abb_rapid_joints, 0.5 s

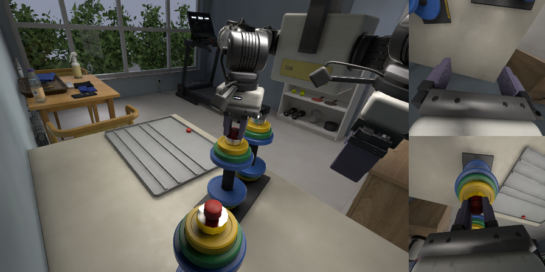R joints 94 -14 -98 37 99 -88 -159, 628 118 261, 0 0 -100, 48 -87 0, 24. L joints 101 50 -98 78 105 -86 -54, 608 348 309, 2 -17 -99, -99 -14 0, 94. Torso joints 381. Base. Camera 977 397 479, -59 -65 -48, -76 65 6
T_ROB_R: MoveAbsJ [94.1,-14.0,-97.9,36.8,99.5,-87.7,-158.6], vmax, fine, tool0;
T_ROB_R: g_MoveTo 23.6;
T_ROB_L: MoveAbsJ [101.1,49.9,-98.4,78.0,105.1,-86.0,-54.3], vmax, fine, tool0;
T_ROB_L: g_MoveTo 94.0;
Set_torso [381.1];
Set_base [0.0,0.0,0.0];

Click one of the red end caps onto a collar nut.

T_ROB_R: MoveAbsJ [93.8,-14.0,-97.7,36.7,99.3,-87.8,-158.6], vmax, fine, tool0;
T_ROB_R: g_MoveTo 0.0;
T_ROB_L: MoveAbsJ [101.2,50.0,-98.4,78.1,105.2,-86.1,-54.2], vmax, fine, tool0;
Set_torso [380.2];
Set_base [0.2,0.0,0.0];
